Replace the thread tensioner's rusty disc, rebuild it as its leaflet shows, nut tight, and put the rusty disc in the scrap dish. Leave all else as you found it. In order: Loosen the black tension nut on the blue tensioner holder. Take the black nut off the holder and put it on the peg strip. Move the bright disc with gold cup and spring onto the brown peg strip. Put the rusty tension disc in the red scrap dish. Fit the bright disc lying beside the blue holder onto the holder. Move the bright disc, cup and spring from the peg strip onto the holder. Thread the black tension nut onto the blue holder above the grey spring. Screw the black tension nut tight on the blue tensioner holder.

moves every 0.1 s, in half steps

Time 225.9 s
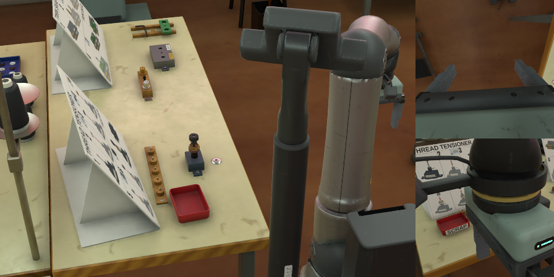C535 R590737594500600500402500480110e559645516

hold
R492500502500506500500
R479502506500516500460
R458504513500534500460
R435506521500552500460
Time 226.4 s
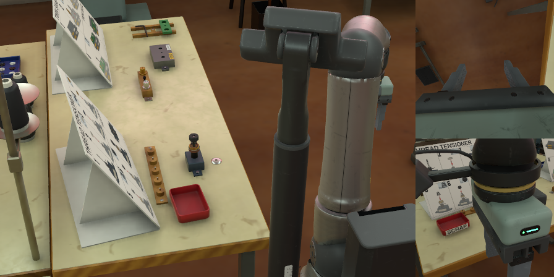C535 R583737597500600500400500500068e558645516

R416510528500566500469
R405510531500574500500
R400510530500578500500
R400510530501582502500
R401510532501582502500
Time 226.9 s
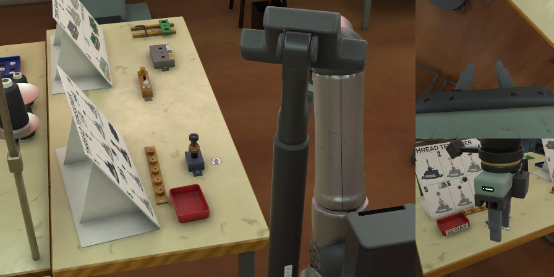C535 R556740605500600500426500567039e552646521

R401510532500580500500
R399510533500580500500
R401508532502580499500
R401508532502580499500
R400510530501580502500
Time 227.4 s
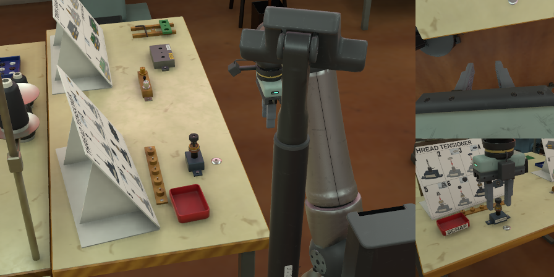C535 R528742614501600500494500600039e540651529

R400512530501580502500
R401510532500580500500
R399510533500580500500
R401510532502580499500
R402510530502580501500
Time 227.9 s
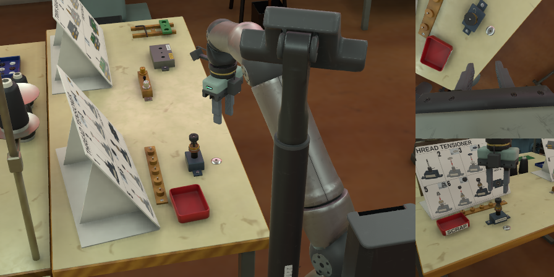C535 R500745622500600500566500575039e523660537

R404510529501578502500
R420508525500564500500
R439506518500548500500e452540515
R464502512502530501500e469524506
R485502506502512499500e488510501
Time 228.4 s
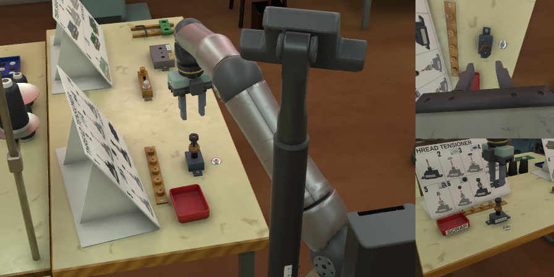C535 R483747627500600500593500537039e509671542

R500500500500502500500e498502501
hold
R500500500
R501508502
R501520502
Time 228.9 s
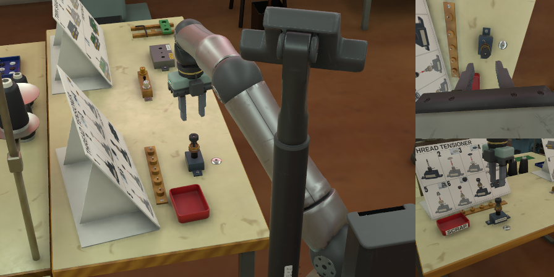C535 R483748628500600500593500537039e509672542

R502540501
R502558501
R501564502
R501556502
R500540500
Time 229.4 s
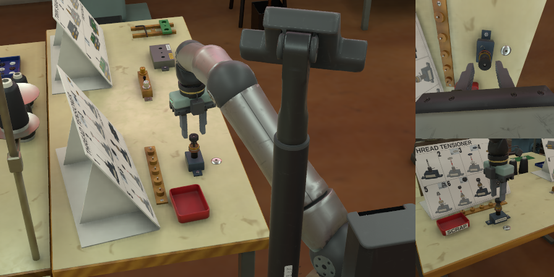C535 R483763628500600500593500537039e506675545

R500526500
R500512500
hold
hold
R500498500500500500461
hold
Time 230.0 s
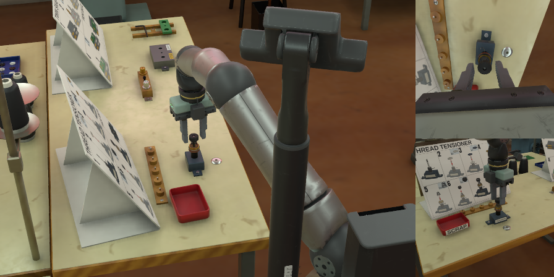C535 R483765628500600500593500537028e506676546

R500500500
hold
hold
R500500500500472500500
R500500500500428500500
R500500500500402500500
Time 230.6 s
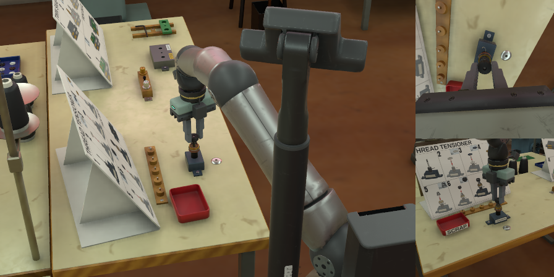C535 R484765628500600500580500560024e507676546

R500500500500396500500
R500500500500394500500
R500500500500394500500
R498500499500396500500
R498500499500396500500
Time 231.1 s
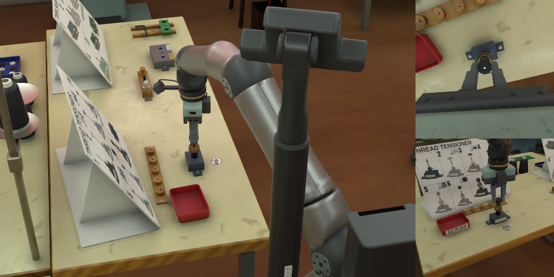C535 R484765628500600500491500600024e514673550

R499500498500396500500
R499500498500394500500
R499500498500394500500
R499500498498396501500
R499500496498396501500
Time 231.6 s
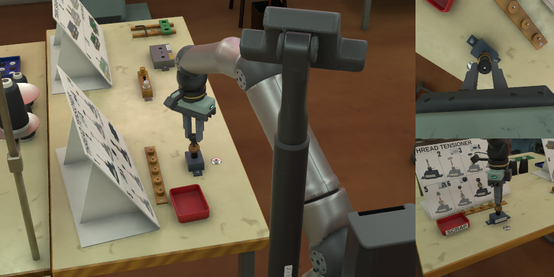C535 R483765628500600500410500544024e521672553

R499500496500396500500
R499500496498396501500
R501500496498394499500
R501500496499394498500
R501500496499396498500
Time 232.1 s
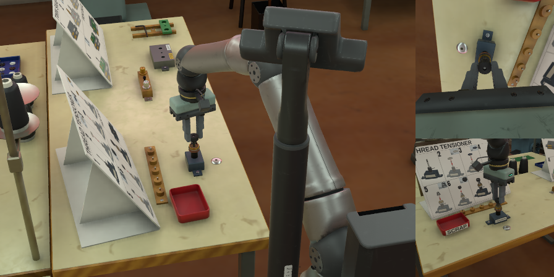C535 R483765628500600501415500447024e528672557

R501500498499396498500
R501500498499394498500
R501502498499394498500
R501502498499396498500
R501502498500396500500
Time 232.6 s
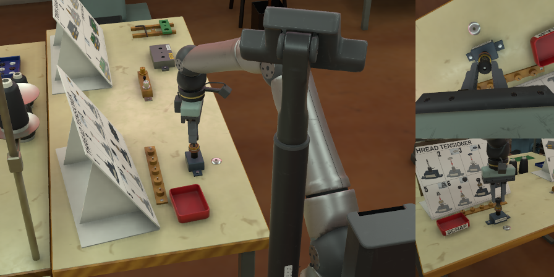C535 R483765628500600500501500400024e534674561

R501502498500396500500
R502502499499396498500
R502502499499394498500
R502502499500394500500
R502502499500396500500
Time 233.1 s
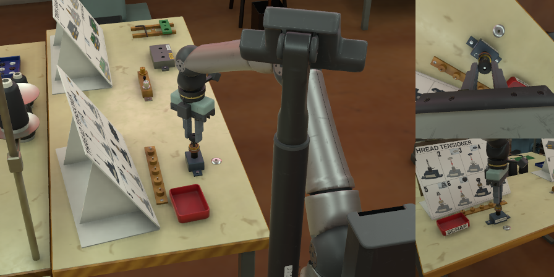C535 R483765628500600500586500449024e541676565

R502502499500396500500
R502502499500396500500
R500502500499396498500
R500502500499396498500
R500502500500422500500
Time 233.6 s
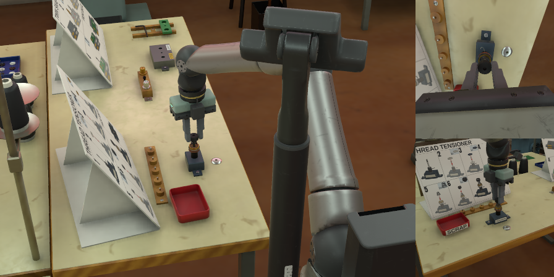C535 R483765628500600500589500546024e547680569

R500502500500466500500
hold
hold
R500502500500502500510
hold
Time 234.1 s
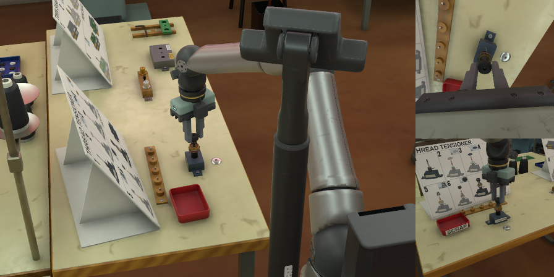C535 R484765628500600500581500558034e548681570

R500500500500500500500
hold
R500500500500510500500
R500500500500550500500
R500500500500588500500
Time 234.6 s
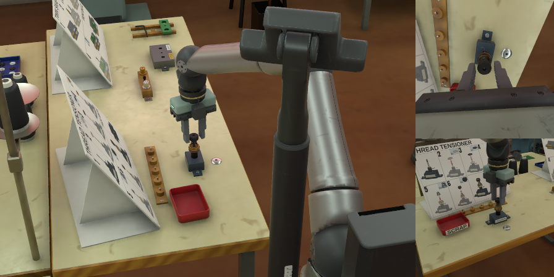C535 R484765628500600500594500535034e547680569

R498500501500602500500
R500500500500604500500
R500500500500606500500
R500498500500606500500
R500500500500606500500
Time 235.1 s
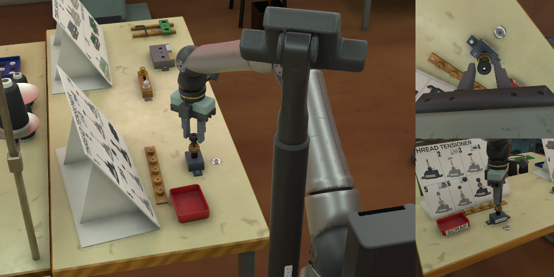C535 R483765628500600500579500438034e540676565

R500500500500604500500
R500500500500604500500
R500500500500604500500
R500500500500604500500e483494490
R500500500500606500500
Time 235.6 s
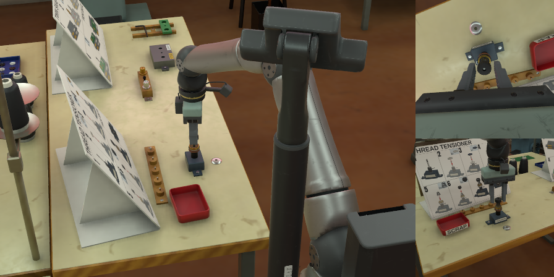C535 R483765628500600500489500401034e534674561

R500500500500606500500
R499500498500604500500
R500500500500604500500
R501500502500604500500
R500500500500604500500
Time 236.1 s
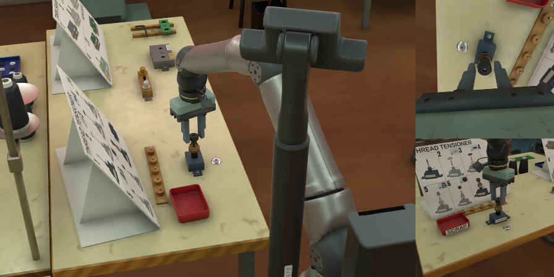C535 R483765628500600500410500457034e528672557

R500500500500604500500
R500500500500606500500
R500500500500606500500
R500500500500604500500
R500500500500604500500
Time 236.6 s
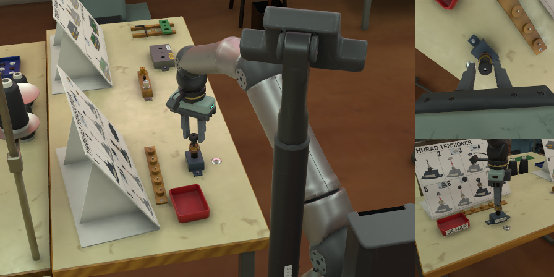C535 R483765628500600500416500555034e521672553

R500500500500604500500
R500500500500606500500
R500500500501606502500
R500500500500604500500
R500500500500604500500
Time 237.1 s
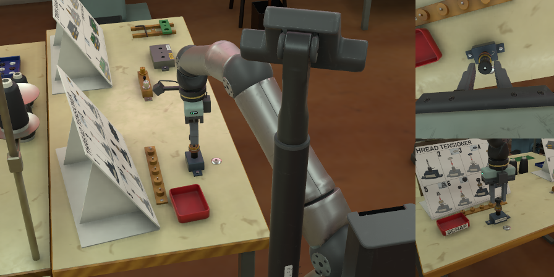C535 R484765628500600500503500600034e514673550

R498500501500604500500
R500500500500604500500
R500500500500604500500
R500500500500606500500
R500500500500594500500
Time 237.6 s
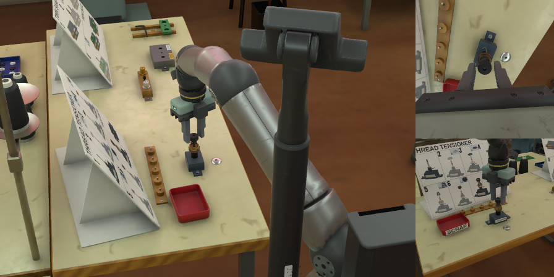C535 R483765628500600500586500551034e507676546

R500500500500554500500
R500500500500518500500
hold
hold
R500500500500498500466
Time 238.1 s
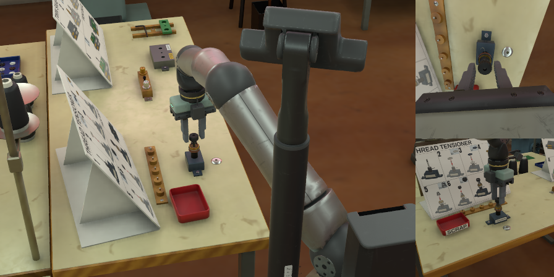C535 R483765628500600500593500536034e505676546

hold
hold
hold
R500500500500490500500
R500500500500450500500
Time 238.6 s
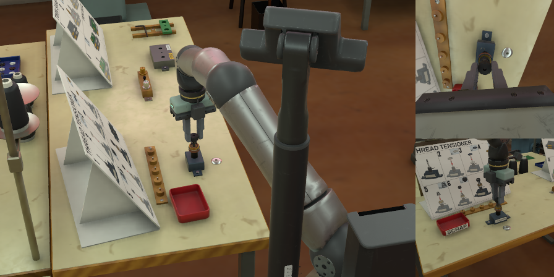C535 R483765628500600500589500545023e506676546

R500500500500412500500
R500500500500398500500
R500500500500396500500
R500500500500396500500
R500500500502394499500
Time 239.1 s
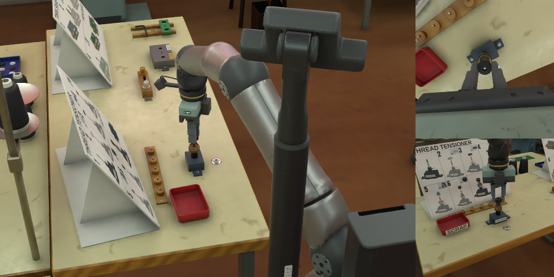C535 R483765628500600500511500599023e512674549

R499500498500394500500
R499500498500396500500
R499500498500396500500
R499500498500396500500
R499500498500396500500
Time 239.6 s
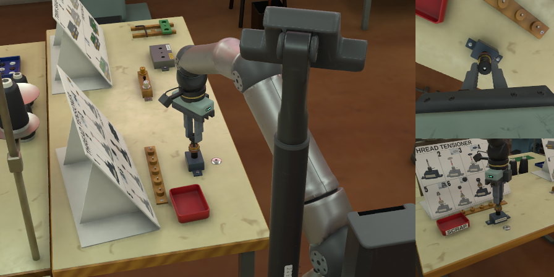C535 R483765628500600500422500562023e519672552

R499500498500394500500
R499500498500394500500
R499500498500394500500
R499500498500396500500
R501500498500396500500
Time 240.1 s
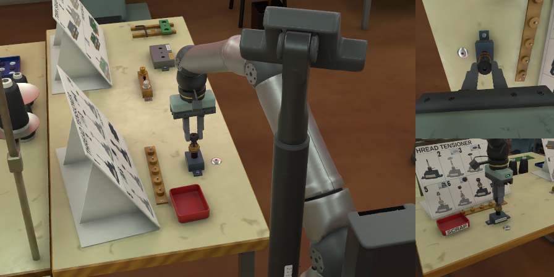C535 R483765628500600501406500466023e526672556

R501500498500394500500
R501500498500394500500
R501500498499396498500
R501500498499396498500
R501500498499394498500
